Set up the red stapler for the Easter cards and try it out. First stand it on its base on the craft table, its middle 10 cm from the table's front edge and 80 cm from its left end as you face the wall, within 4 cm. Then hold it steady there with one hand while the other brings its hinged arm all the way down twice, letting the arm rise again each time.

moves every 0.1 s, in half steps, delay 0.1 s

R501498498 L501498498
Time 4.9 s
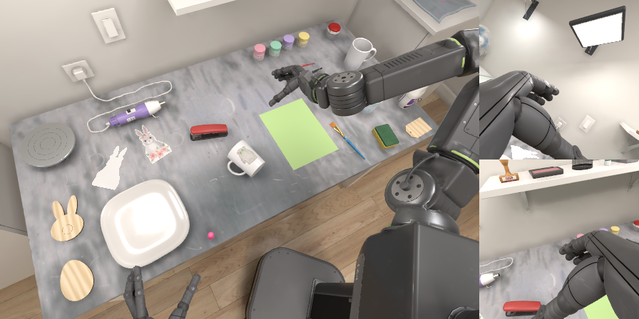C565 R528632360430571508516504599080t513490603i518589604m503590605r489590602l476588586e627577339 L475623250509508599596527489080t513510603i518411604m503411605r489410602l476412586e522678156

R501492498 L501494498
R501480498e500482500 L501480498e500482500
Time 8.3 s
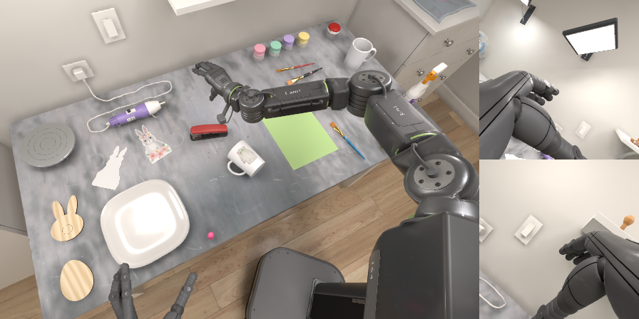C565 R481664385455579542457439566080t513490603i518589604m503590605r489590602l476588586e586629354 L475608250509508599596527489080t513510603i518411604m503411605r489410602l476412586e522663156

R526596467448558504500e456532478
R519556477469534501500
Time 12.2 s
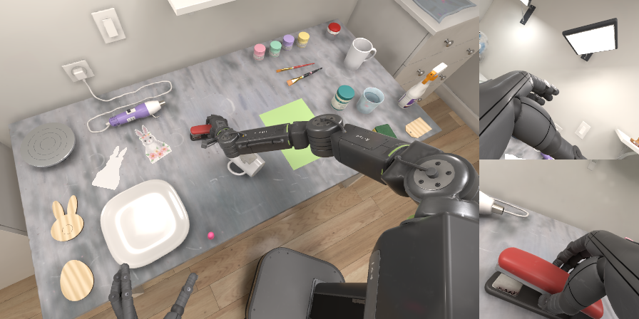C565 R482717381464590525492471595034t513514605i518561606m504561606r490561602l477561592e566649336 L475608250509508599596527489080t513510603i518411604m503411605r489410602l476412586e522663156

Rt500505500i500499500m500501500
Rt500501500i500498500m500499500r500499500
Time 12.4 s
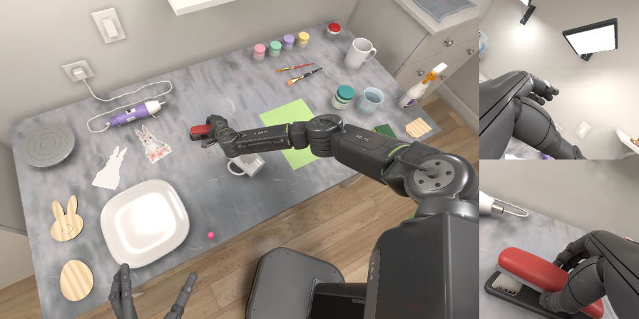C565 R482717381464590525492471595032t513516605i518560606m504561605r490562602l477561592e566649336 L475608250509508599596527489080t513510603i518411604m503411605r489410602l476412586e522663156

Rt501516496i500489497m500493498r500497499l500499500
Rt503531488i499479493m500488496r500495499l500498500
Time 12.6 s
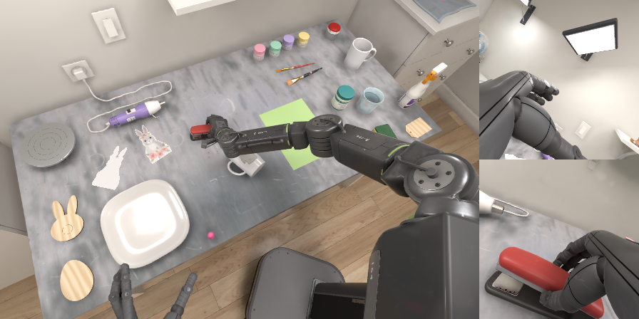C565 R482717381464590525492471595031t513517605i518561606m504561606r490562602l477562592e566649336 L475608250509508599596527489080t513510603i518411604m503411605r489410602l476412586e522663156

Rt505541480i499475490m500486495r500494499l500497500
R501488498r500494499l500496500
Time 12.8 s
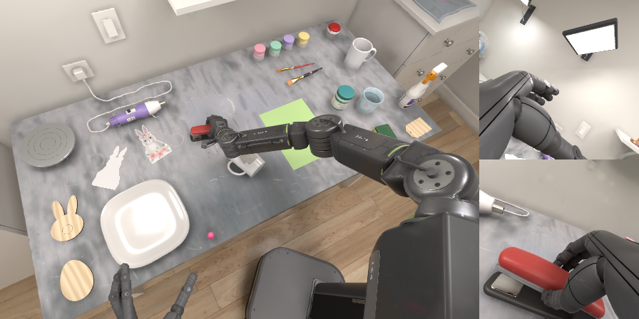C565 R482718381464590525492471595025t513521604i517559605m503559605r490561602l477561592e566649336 L475608250509508599596527489080t513510603i518411604m503411605r489410602l476412586e522663156

R501472498t505537482i500474490m501486495r500494499
R501452498m501486495r501493498l501496500
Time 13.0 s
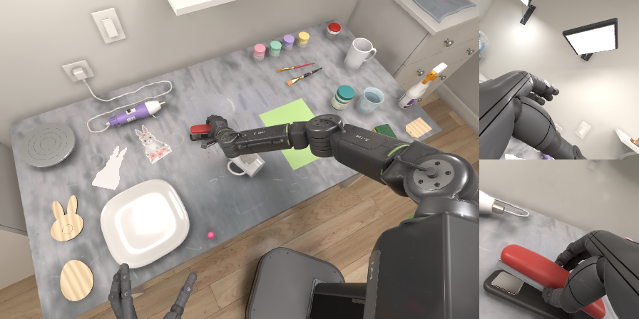C565 R482717381464590525492471595024t514523603i517559605m503559605r489560602l477560592e566649336 L475608250509508599596527489080t513510603i518411604m503411605r489410602l476412586e522663156

R503432500t502536482l501496500
R504432498
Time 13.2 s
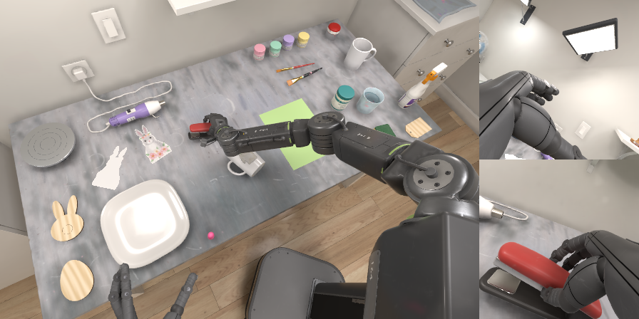C565 R482713381464590525492471595024t515521604i526556605m504558605r490560602l478560592e567648338 L475608250509508599596527489080t513510603i518411604m503411605r489410602l476412586e522663156

R502452497
Rt503539481m499489496
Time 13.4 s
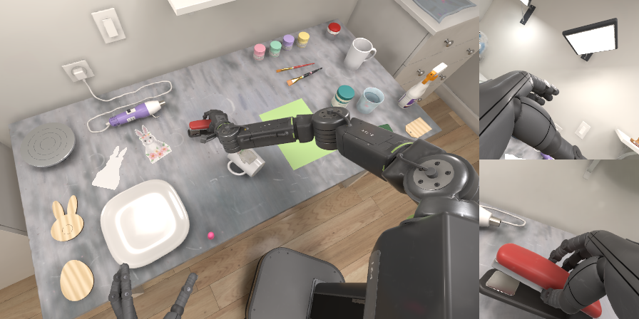C565 R482708381464590525492471595024t514520604i527555605m504558605r490560602l478559592e569646340 L475608250509508599596527489080t513510603i518411604m503411605r489410602l476412586e522663156

hold
hold
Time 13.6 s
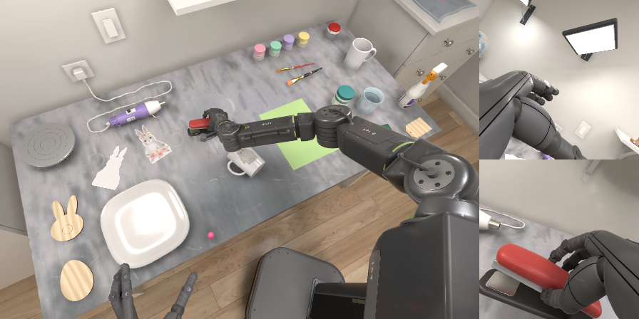C565 R482706381464590525492471595024t514520604i527555605m504558605r490560602l478559592e570646341 L475608250509508599596527489080t513510603i518411604m503411605r489410602l476412586e522663156

Rt504539481i490476489m500489496l501496499
R504494498 L506502499t500498501i500502501m500503500r500503500l500502501
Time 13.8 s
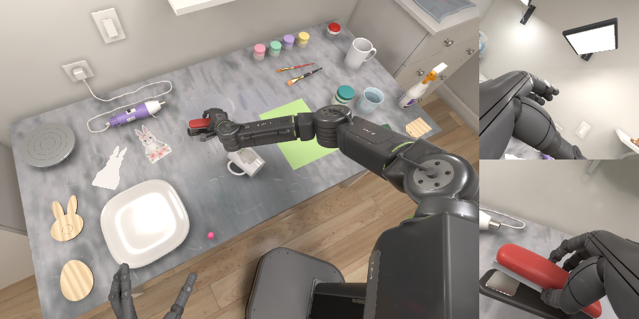C565 R482706381464590525492471595024t514520604i526555605m503558605r490560602l478559592e570645341 L475608250509508599596527489080t513510603i518411604m503411605r489410602l476412586e522663156

R514478488500496500500 L517524511497504507500t500496501i500505501m500505500r500505500l500503502
R527458476500492500500e539476528 L528550525492510517500t500496501m500505500r500505500
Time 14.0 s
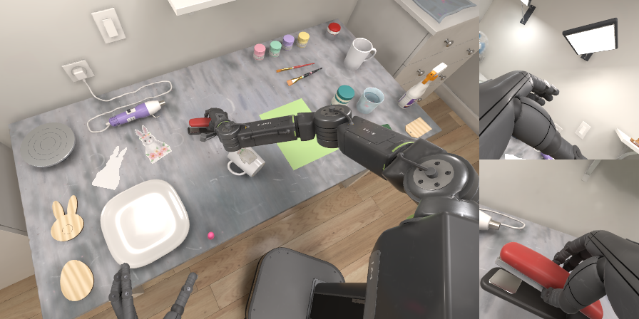C565 R482706381464590525492471595024t514521603i521557605m503558605r490559602l478558591e570645341 L475608250509508599596527489080t513510603i518411604m503411605r489411602l476413586e522663156

R544436461503488500500e562462542 L543574539487516526500t500494500i500505500m500505500r500505500
R560424448503484500500 L551586546484522533500t500494500i500505500m500505500r500505500l500503502
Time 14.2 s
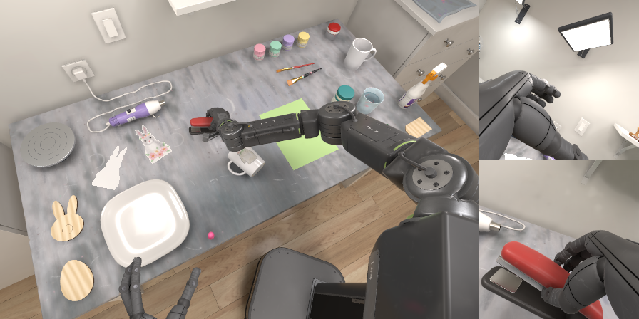C565 R484702379463590524490471595023t515521603i519558605m503558605r490558602l478557591e573644343 L477613253512511599594532485078t513506604i518416605m503415605r490415602l476415587e523663156

R575424435503478500500 L552590547483524537500t500495500i500505500m500505500r500505500l500504502
R586434425504474498500 L548588546483524537500t500494500i500505500m500505500r500505500
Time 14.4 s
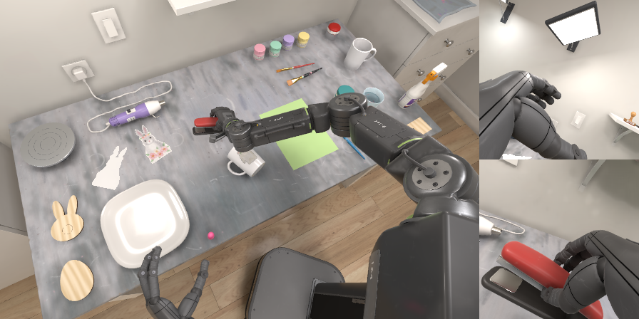C565 R489696375462590523485469594023t515521603i519558605m503558605r490558602l478557591e579640347 L482620257516517597589540478070t513502604i518420605m503419605r490418602l476417588e524663153

R593448418504472498500t503537482m501488495r501495499l502499500 L545582543483524537500t500494500i500505500m500505500r500505500l500503501
R599462415505472497500 L543578542480526538500t500495500i500505500m500505500r500505500l500503501
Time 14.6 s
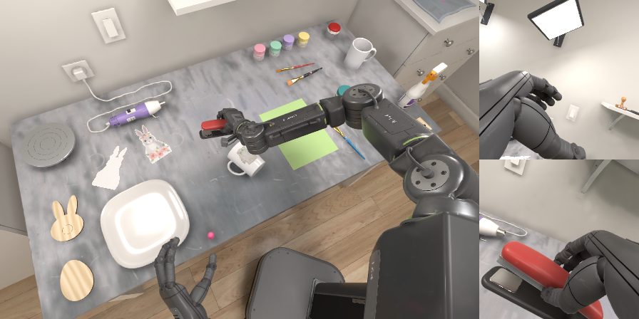C565 R496691369461589522478468592023t515521603i519558605m503558605r490558602l478557591e587636351 L486628261520524595582548470064t513499604i518423605m503422605r490422602l476419589e523661150

R601476412505470497500 L543574539480526538500t500495500i500505500m500505500r500505500
R602488410505470497500 L541574538480524538500t500495500i500505500m500505500r500505500l500505502
